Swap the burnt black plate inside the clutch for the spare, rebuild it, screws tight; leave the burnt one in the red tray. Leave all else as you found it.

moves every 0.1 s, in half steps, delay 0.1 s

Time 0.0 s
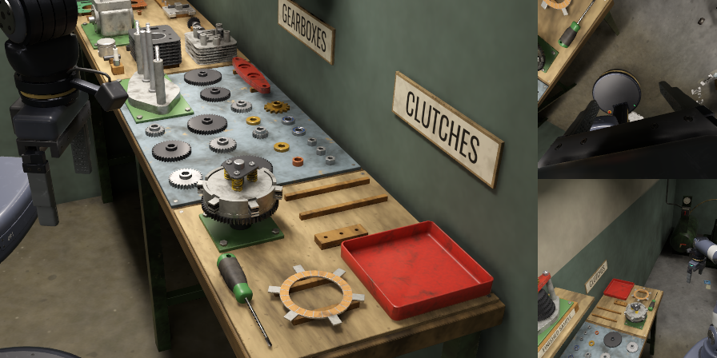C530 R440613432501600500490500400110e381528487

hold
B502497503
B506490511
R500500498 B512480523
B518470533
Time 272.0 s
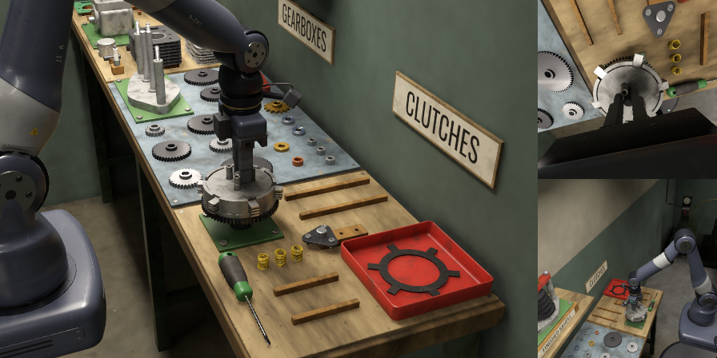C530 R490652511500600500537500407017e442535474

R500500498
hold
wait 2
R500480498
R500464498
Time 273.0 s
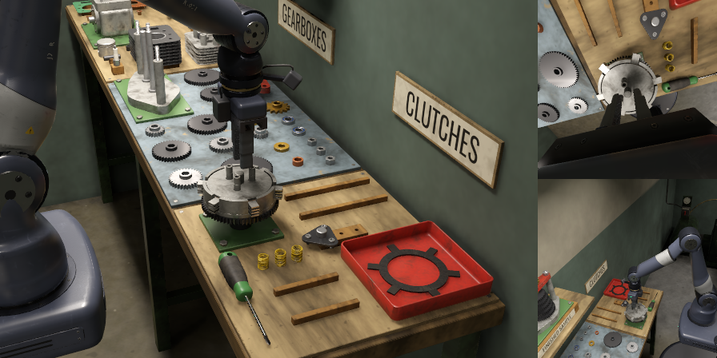C530 R490644511501600500537500407024e438533471

R518486444
R523500427
R527520413
R528542409
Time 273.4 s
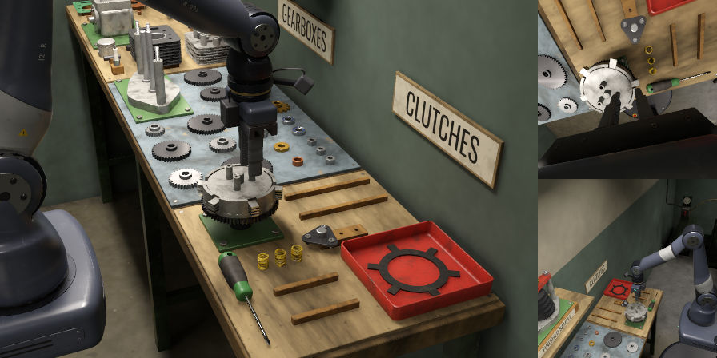C530 R495642498500600501537501407028e437531466

R523568423498498500500
R516586442
R508588465
R503576482
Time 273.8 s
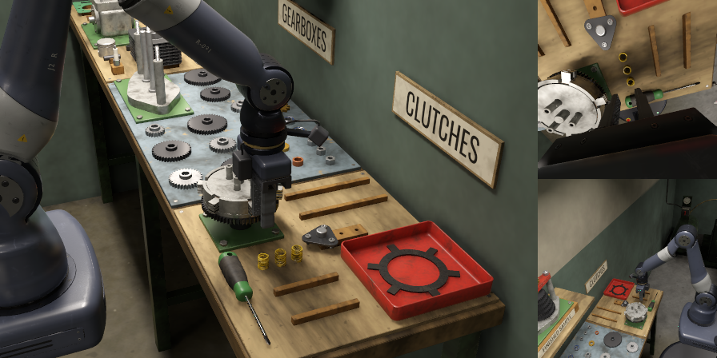C530 R499658483500600500538500408028e447534464

R501556494
R500536498
R498518500
hold
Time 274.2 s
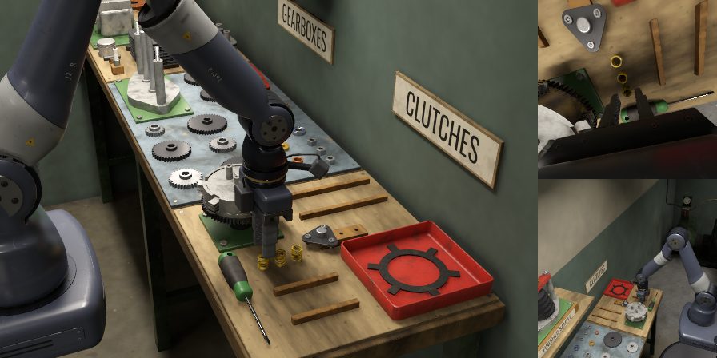C530 R500669481500600499538500407028e456540466

hold
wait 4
R500516498
R500530498502502500500
R500522500
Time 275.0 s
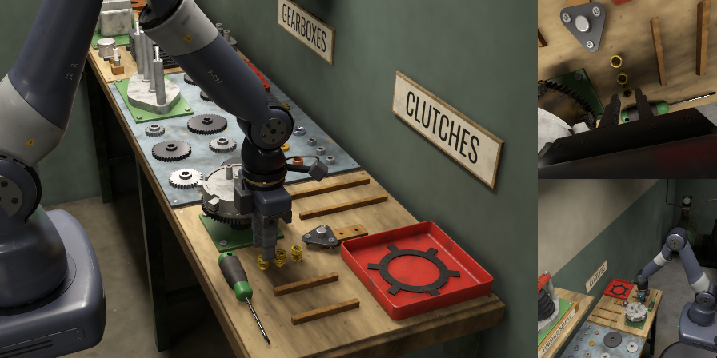C530 R500669481500600499538499408028e458541467

hold
hold
R498498498500500500485
hold
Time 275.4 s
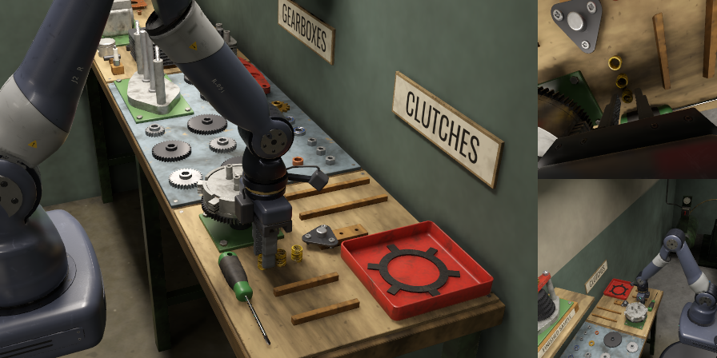C530 R500673481500600500537500407028e460542467

hold
hold
hold
R500500500
R500500500500500500495
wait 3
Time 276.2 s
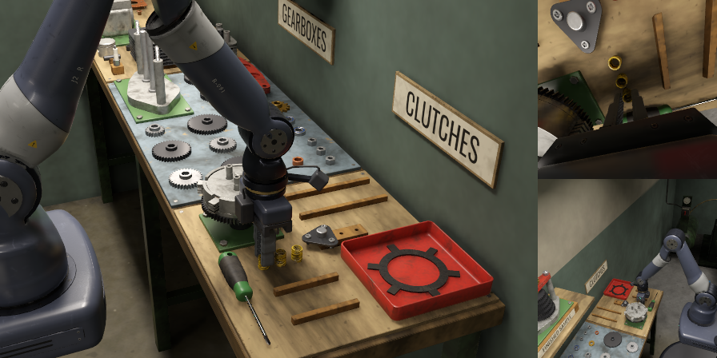C530 R500673481500600500537500407017e460542467

hold
hold
R500500500
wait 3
R498486500
R500470500
R500464500
R498464498
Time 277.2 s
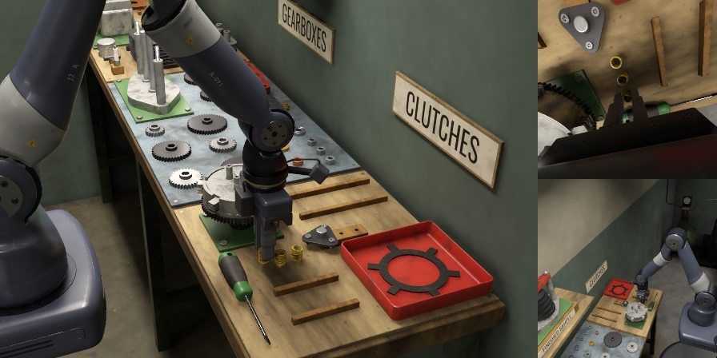C530 R500670482500600500537500407017e458541467

R498454500500506500500
R497436504500514500500
R491414519500530500500
R484398536500548500500
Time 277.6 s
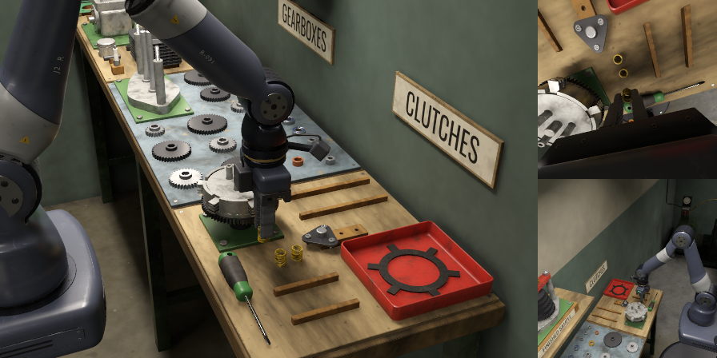C530 R500657482500600500530500404017e450536464

R471406560500564500500
R461426583500578500500
R457456596500582500500
R455480596500580500500
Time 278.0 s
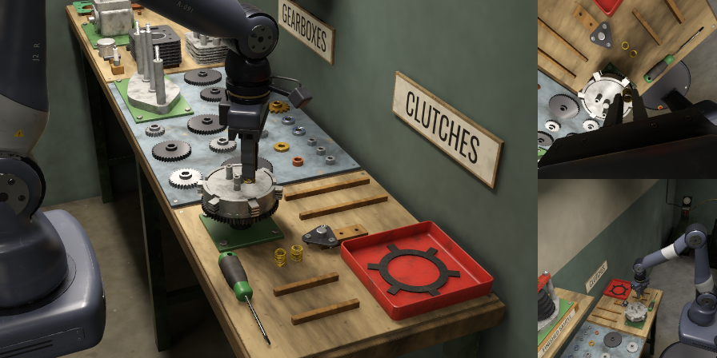C530 R493639497500600500479500402017e435530463

R461500583500574500500
R469512562500564500500
R484520534502542500500
R494522511502524500500
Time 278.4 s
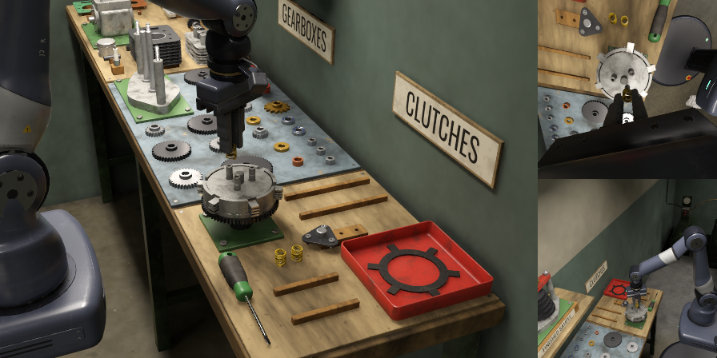C530 R485639514500600500434500425017e433531469

R498516500
hold
hold
R500498498500502500500
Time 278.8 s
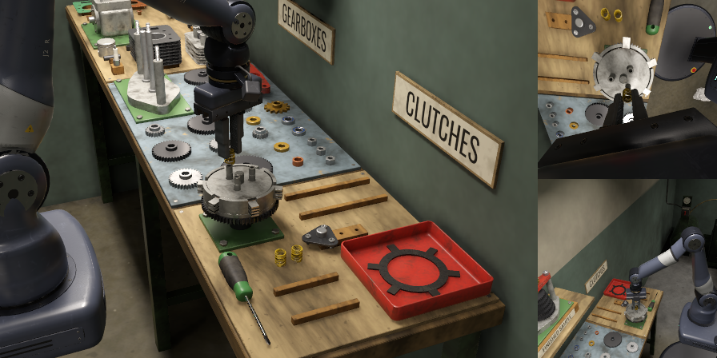C530 R485642514500600500429500430017e435531471

hold
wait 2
R500500498
R498502498
R498504498
